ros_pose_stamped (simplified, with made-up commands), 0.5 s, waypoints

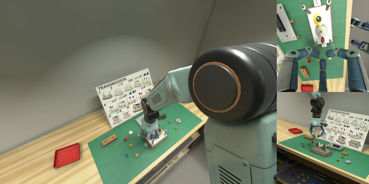R 393 105 103, 1 0 -100, -98 18 -1, 20, tips 0 -19 132, 15 9 132, -15 9 132. Base. Camera 57 201 724, 75 -8 -66, -11 -99 0
pose: {position: {x: 0.3931, y: 0.1055, z: 0.1030}, orientation: {x: -0.642, y: 0.767, z: -0.003, w: 0.001}}
gripper: {position: 0.0198}
thumb: {thumb_x: 0.0000, thumb_y: -0.0186, thumb_z: 0.1323}
index: {index_x: 0.0154, index_y: 0.0085, index_z: 0.1322}
middle: {middle_x: -0.0151, middle_y: 0.0089, middle_z: 0.1323}
base: {forward: 0.0000, left: 0.0000, turn_left: 0.000}

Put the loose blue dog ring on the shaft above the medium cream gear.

pose: {position: {x: 0.3409, y: 0.2192, z: 0.0600}, orientation: {x: -0.702, y: 0.712, z: -0.002, w: 0.003}}
gripper: {position: 0.0180}
thumb: {thumb_x: 0.0000, thumb_y: -0.0179, thumb_z: 0.1330}
index: {index_x: 0.0145, index_y: 0.0082, index_z: 0.1324}
middle: {middle_x: -0.0144, middle_y: 0.0086, middle_z: 0.1326}
base: {forward: 0.0000, left: 0.0001, turn_left: 0.000}
